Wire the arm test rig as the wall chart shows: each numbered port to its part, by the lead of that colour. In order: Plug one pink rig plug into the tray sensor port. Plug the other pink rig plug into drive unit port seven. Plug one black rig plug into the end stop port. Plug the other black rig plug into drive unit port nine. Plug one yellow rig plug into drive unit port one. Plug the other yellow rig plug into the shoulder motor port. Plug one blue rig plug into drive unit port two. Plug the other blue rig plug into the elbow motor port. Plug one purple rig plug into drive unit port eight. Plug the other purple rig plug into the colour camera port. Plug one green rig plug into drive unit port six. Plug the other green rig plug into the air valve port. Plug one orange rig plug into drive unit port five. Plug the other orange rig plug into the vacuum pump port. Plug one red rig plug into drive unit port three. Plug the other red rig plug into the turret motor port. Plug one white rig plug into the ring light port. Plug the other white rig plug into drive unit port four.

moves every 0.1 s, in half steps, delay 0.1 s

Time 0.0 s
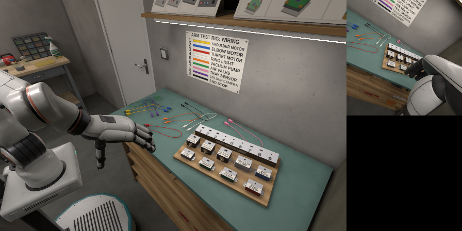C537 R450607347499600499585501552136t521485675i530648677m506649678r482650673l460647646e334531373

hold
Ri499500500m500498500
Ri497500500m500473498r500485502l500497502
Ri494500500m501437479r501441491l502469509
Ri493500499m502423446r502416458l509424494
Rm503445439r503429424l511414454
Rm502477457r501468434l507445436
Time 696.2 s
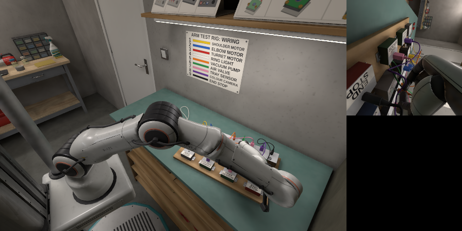C537 R573660383547552572417498556000t525552655i526578657m509564589r486561580l469559572e486567335

R497504499l501500501
R496506500i501495498m500500501
R495506498r500500501
R496504497i501494497
R496504497t501506497r500500499
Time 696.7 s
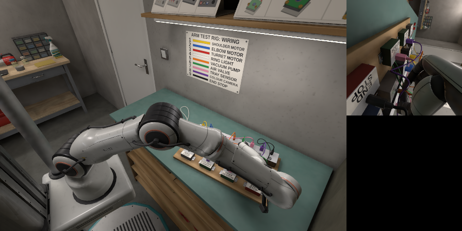C537 R573661383547551572417498556000t523553655i526578658m509564590r486561581l469559573e486568335

Rt502507497i502493496m500500499l500500499
Ri502492496
Rt502508496i502491495r500501499
Rt502509496i501490495
Rt503512494i502488493
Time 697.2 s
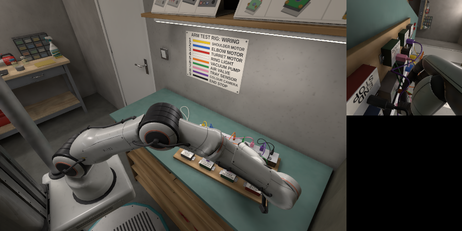C537 R572661383547551572417498556000t523553655i527578658m509564589r486561580l469559572e486568335

R497500499t504519491i504482489m500500501r500500501l501500501
R497498499t504522488i504479486r499500500
R499500498i505478486m499500500l501500500
R499502498m500500499
R500504496t504520489i504480487r500500499
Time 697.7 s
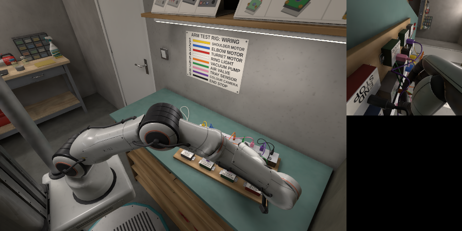C537 R573662383547551572417497556000t523553655i526578658m509564590r485561580l469559573e486568335

R500506496t505522488i505478486
R497508499
R496510500
R499510498
R501510497
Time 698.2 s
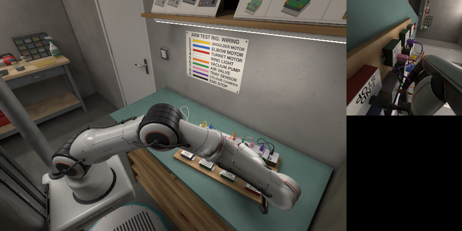C537 R573662383547551572417497556000t523554655i526578658m509564589r486561580l469559573e487569334

R501510497
R501512497
R500512500
R498512501
R497512499
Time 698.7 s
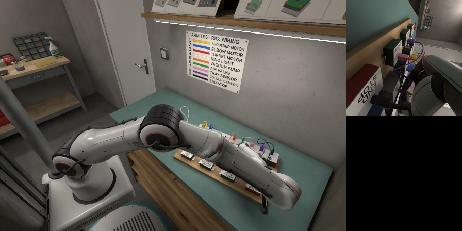C537 R573663383547551572417497556000t522554655i526579658m509564589r486561580l469559573e487569334

R497514499
R500510496
hold
R498510496
hold
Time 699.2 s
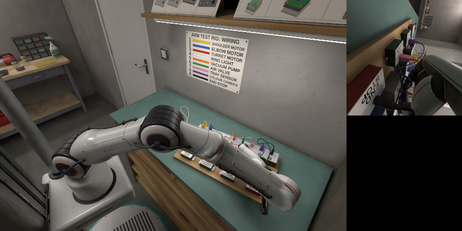C537 R573663382547551572417497556000t522554655i526579658m509564589r486561580l469559573e487570334

R496510497
hold
hold
R495500498
R493492499t504513492i503486490m500500503r500499502l501499502
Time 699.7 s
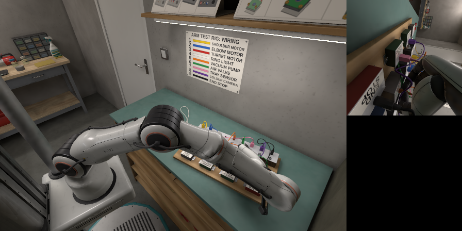C537 R573663382547551572417497556000t522554655i526579658m509564589r486561580l469559573e487570334

R493492499t503500497i501501496m500498510r500498505l501497508
R495492498t502491499i499510498m500500510r500497511l501498507
Rt501491500i499512499m500499507r500498507l500499505
R495494496t500491501m500500503l500500502
R490486489t500497501i500503501m499500503r500500503l500500502
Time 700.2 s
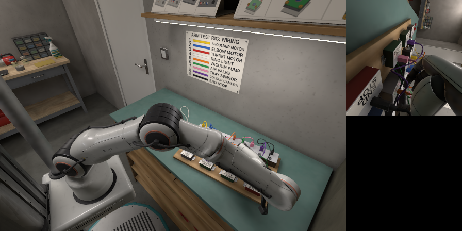C537 R572662382547552572417498556008t524546654i525588656m509562600r486558589l469556580e486568334

R483470480m499500506l501500502
R481448476i500499500m500500503r500500503l501500502
R484434479497496499500m500500503r500500502l501500502
R489428488484488499500l500500502
R496432497470478498500l500499502
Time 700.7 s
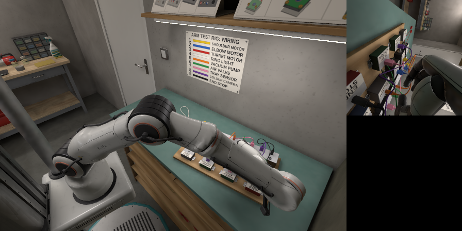C537 R568651377546553571416499555010t525544655i525589656m509562605r486558593l470556583e482561333

R501450506458470497500
R502472508452464498500
R503480510449464497500l501500500
R503482510449464497500
R501482511446464496500
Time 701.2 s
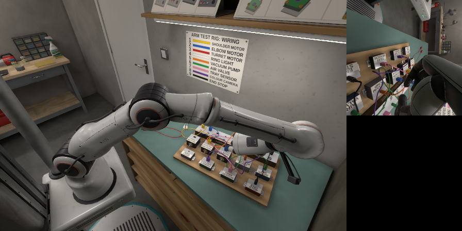C537 R568642376530578556405519524010t525544655i525589656m509562605r486557593l470555585e481557342

R499486512446466496500
R500484513446466496500
R499486512446464496500
R499488512449464497500
R498488513449466497500
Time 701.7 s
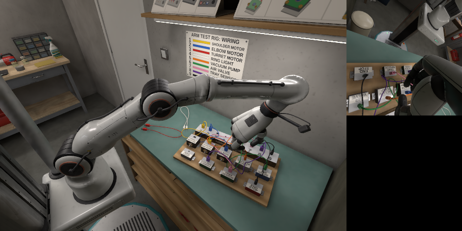C537 R569639377520596521405524479010t525544655i525589656m509562605r486557593l470555585e484562358

R497492511448468495500
R497492508448468495500
R497492506453470497500
R497494506461474498500
R497496504467480497500
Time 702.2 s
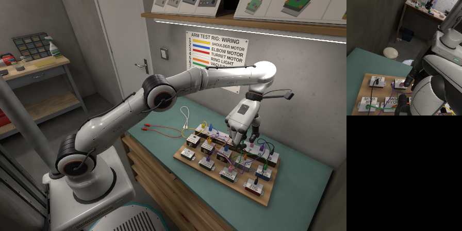C537 R569636377523596485418510444010t525544655i525589656m509562605r486557593l470555585e482565373

R497498504474484498500
R496498502481488499500
R496498500486492498500
hold
hold
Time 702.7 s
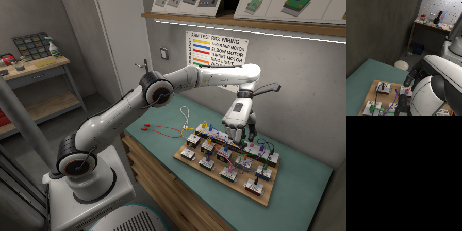C537 R569635377527591470426500433010t525544655i525589656m509562605r486557593l470555585e479565380

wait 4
R498500496
hold
hold
hold
R494494505505492504500
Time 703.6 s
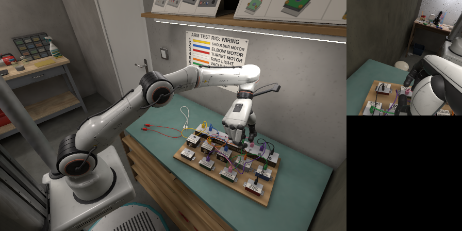C537 R569635376527591470425500433010t525544655i525589656m509562605r486557593l470555585e480565380

R491490514509484509500
R488486520511478512500
R486486525515472515500
R484482533519464519500
R482478539523458522500
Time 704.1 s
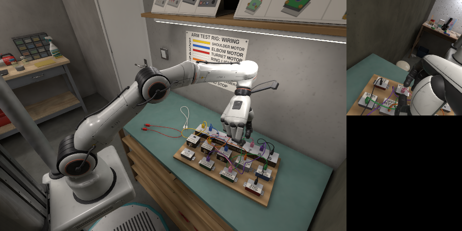C537 R567634381522596482437499422010t525544655i525589656m509562605r486557593l470555585e476560379

R480478544525454523500
R478478545525452523500
R478478545524450521500
R479478547525448518500
R480480549526448516500
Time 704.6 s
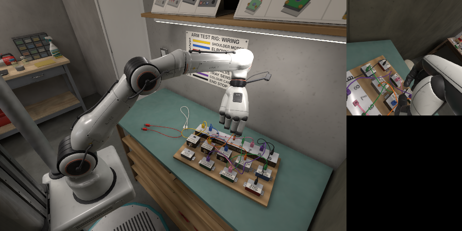C537 R561629395502600509476509403010t525544655i525589656m509562605r486557593l470555585e469551378

R479482551526446516500
R480488553523446515500
R479494556523446513500
R479498556522446511500
R478498557522446509500
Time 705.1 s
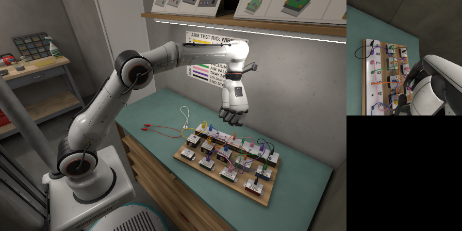C537 R554625411476594525523530408010t525544655i525589656m509562605r486557593l470555585e465545377

R478500557522446507500
R477498559523444506500
R478498561522444504500
R478498561522444502500
R476500562521444501500
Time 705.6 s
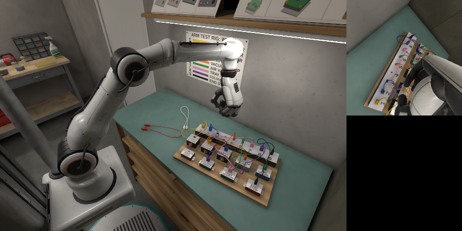C537 R547625427454586523563549440010t525544655i525589656m509562605r486557593l470555585e462543378

R474500563521444498500
R472498564522444495500
R472496564522446495500
R472498564521446493500
R472498564520446492500
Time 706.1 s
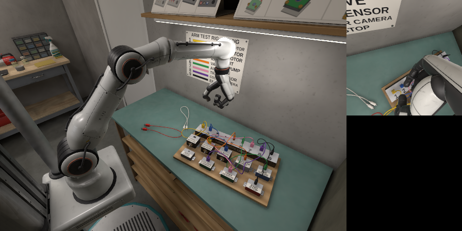C537 R539625444445583510583556491010t525544655i525589656m509562605r486557593l470555585e459543381

R470498563521446489500
R469498566522446486500
R466496565521446484500
R465494568520446483500
R465496568522448482500
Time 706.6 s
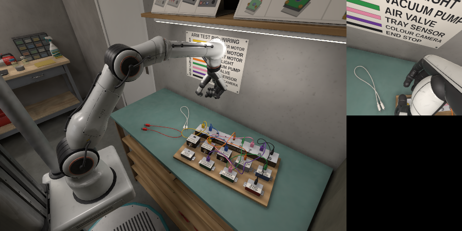C537 R532625462452588496577544545010t525544655i525589656m509562605r486557593l470555585e456542384

R464498566521450480500
R464496566520450478500
R463498567521450476500
R463508567520450474500
R462520565520450474500
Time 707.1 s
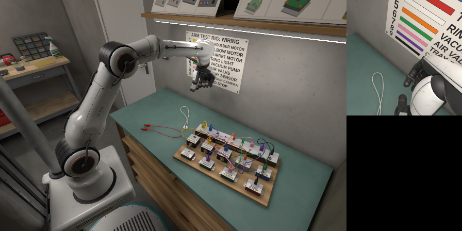C537 R523625481474596492549520585010t525544655i525589656m509562605r486557593l470555585e452540387

R462544565517452473500
R463568562514458475500
R464588566510472484500
R465596568507488492500
R467594567
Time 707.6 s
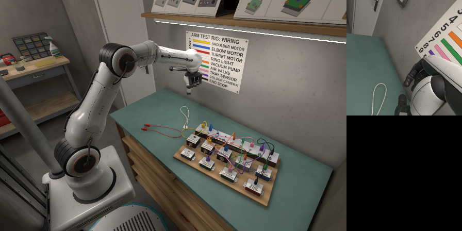C537 R515640500499600498512502599010t525544655i525589656m509562605r486557593l470555585e450544394

R468592564503500501500
R475586551
R483580536
R490566519
R495558507
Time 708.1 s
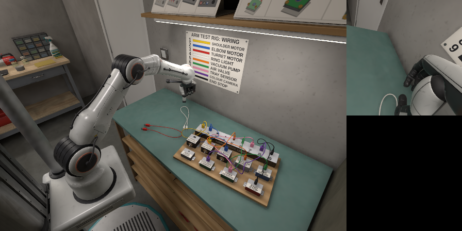C537 R508664516499600499510501599010t525544655i525589656m509562605r486557593l470555585e453558407

R498544501
R498530496
R498512496
hold
R499498498
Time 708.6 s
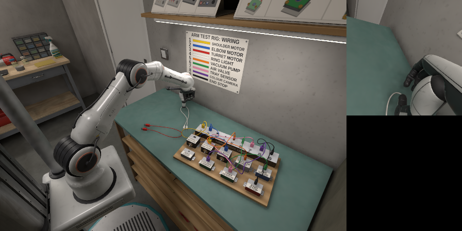C537 R507675517499600500511500599010t525544655i525589656m509562605r486557593l470555585e454562409

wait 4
R501496497
hold
hold
hold
R501500497
R501504497
R500508496
R498510496
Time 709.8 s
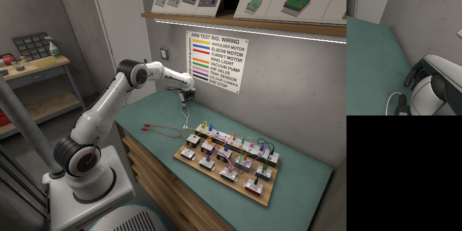C537 R507675517499600500511500599010t525544655i525589656m509562605r486557593l470555585e454563410

R499510498
R499508498
R499506498
R498508496
R498508496
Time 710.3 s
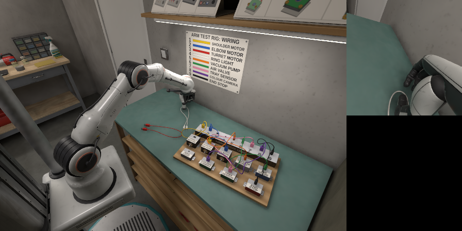C537 R507678517500600500511500599010t525544655i525589656m509562605r486557593l470555585e455564410

R499508498
R501506497
hold
Ri499501501
R499498498
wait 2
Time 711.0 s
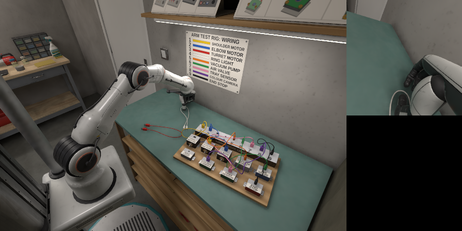C537 R507680517500600500511500599010t525544655i525589656m509562605r486557593l470555585e455565411

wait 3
R500498496t500505500i501496501
hold
Ri501495500
Rt500503500i500495500
Ri500495500
Rt500503500i500495500
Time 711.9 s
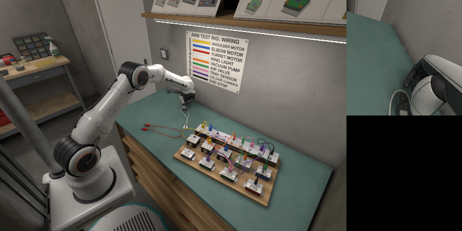C537 R507680517499600500511500599003t525549655i526584656m509562605r486557593l470555585e455565411

Rt499503500i500495500
Rt499504500i500495500
Rt500504499i501495500
Rt500504499i500495500
Rt500504500i500496500
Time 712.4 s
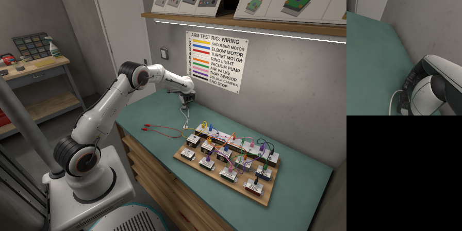C537 R507680517499600500511500599000t524554655i526577657m509562605r486557593l470555585e455565411

Rt500503500i500496500
Rt500504500i500495499
Rt500505500i501495499
Rt501504498i501496498
Rt502512493i503488493m500500497r500500497l500501497
Rt503520488i504480487m500500495r500500496l501500496
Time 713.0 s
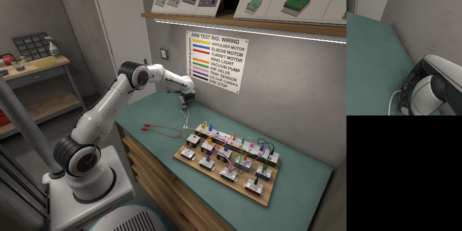C537 R507680517500600500511500599000t524557656i527575658m509562605r486557593l470555585e455565411

Rt503522487i504478486r500500496l501501496
Rm500500495r500500496l501501496
Rm500500496r500500496
Rm500500496r500501496l500501497
Rm500500496r500501496l500501497
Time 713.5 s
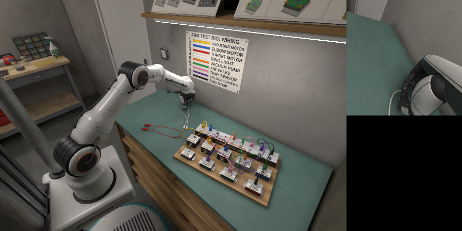C537 R507680517499600500511500599000t524557655i527574657m509562598r486557587l470557579e455565411

R501496497m500500496r500501496l500501497
R501492497m500500496r500501496l500501497
R499484498m500500496r499501497l500501497
R499476498m500501497r499501497
R498472496m500501497r499502498l500501498
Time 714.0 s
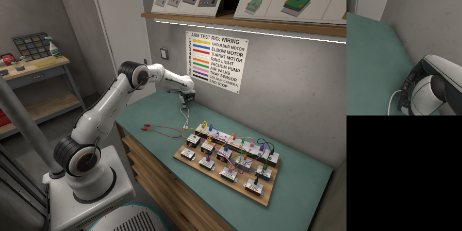C537 R507679517499600500511500599000t524557655i526574657m509562592r486559581l469559574e455564410

R498470496m500502498
R499476498m500501499r500502499
hold
hold
hold
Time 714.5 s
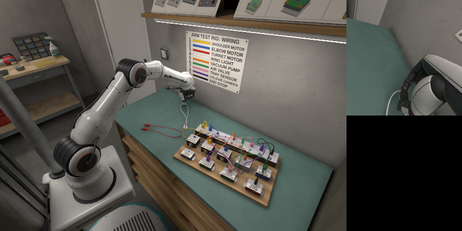C537 R507673517500600500511500599000t524557655i526574657m509564589r486561579l469560572e454562409

hold
hold
R494480489500504500500
R488462481500510500500
R483444475501514497500
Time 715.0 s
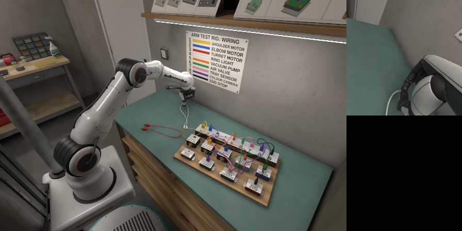C537 R507672516499600500512500599000t524557655i526574657m509564589r486561579l469560572e453560408

R476438472500518500500
R473434469498520501500
R471434466498522501500
R465436464499526503500
R461440464499528503500
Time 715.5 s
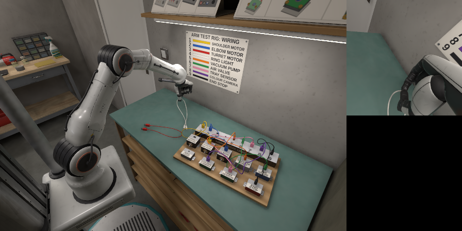C537 R501656509500600501530499596000t524557655i526574657m509564589r486561579l469560572e444544399

R459444465499528503500
R459444465500528504500
R458442463500530504500
R458442463497530504500
R457442464497532504500
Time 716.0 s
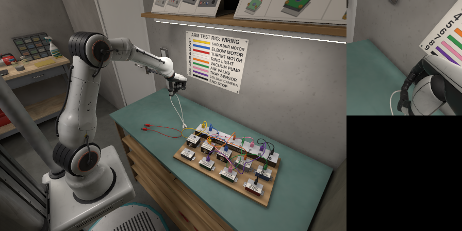C537 R490640500497600505555498584000t524557655i526574657m509564589r486561579l469560572e431531387

R457444464500532504500
R454446468500532504500
R452450473499532503500
R453456484499534503500
R452462491502534504500
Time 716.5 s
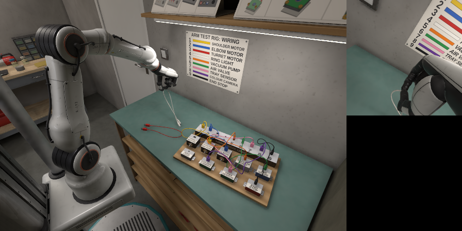C537 R477626492495600508577499563000t524557655i526574657m509564589r486561579l469560572e419523374

R453468497502534504500
R454472502501534502500
R453472504501534502500
R451472505501534502500
R451472505502534504500
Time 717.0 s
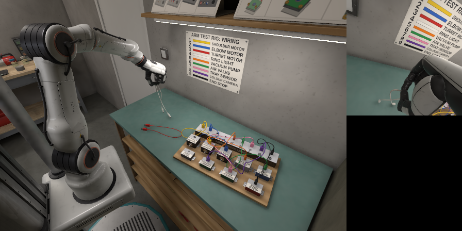C537 R465617492496599514594499535000t524557655i527574657m509564589r486561579l469560572e414522371

R450474508502534504500
R452480511501534502500t504522487
R453486518501534502500
R454492524498534501500
R452496529498534501500
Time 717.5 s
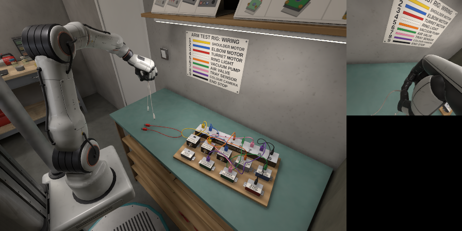C537 R452611495500598518600499503000t524558655i527574657m509564589r486561579l469560572e411524378

R451498532498534501500
R453500531498534501500
R459502526498528501500
R468502521499522503500
R478500514501516502500
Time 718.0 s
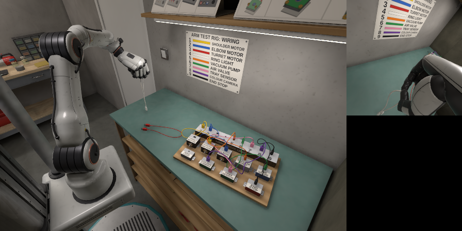C537 R440610504506598517596499472000t524558655i527574657m509564589r486561579l469560572e407532395

R488500508500508500500
R495498503500504500500
hold
hold
hold
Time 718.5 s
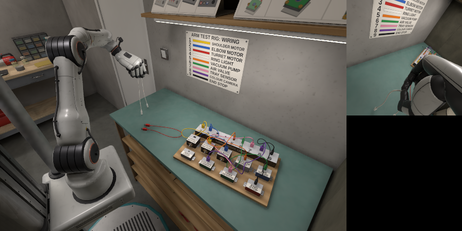C537 R437610506507598516593499463000t524558655i527574657m509564589r486561579l469560572e405535400

hold
hold
hold
hold
hold
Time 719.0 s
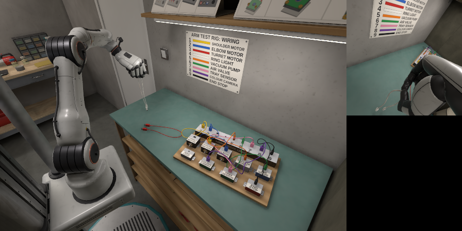C537 R437610506507598516593500464000t524558655i527574657m509564589r486561579l469560572e405535400

hold
hold
hold
hold
hold
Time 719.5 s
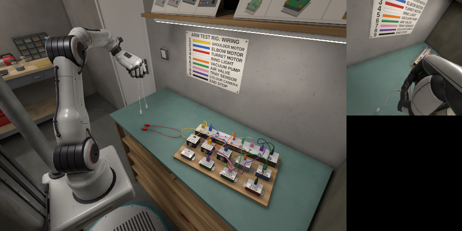C537 R437610506507598516593500464000t524558655i527574657m509564589r486561579l469560572e405535400

hold
hold
hold
hold
hold
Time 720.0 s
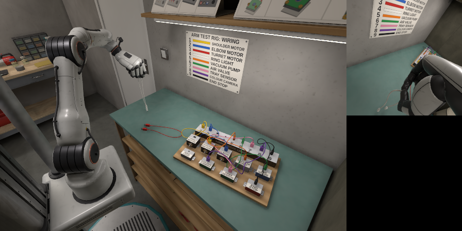C537 R437610506507598516593500464000t524558655i527574657m509564589r486561579l469560572e405535400

hold
R508504494
R519512488
R532522483
R544528480
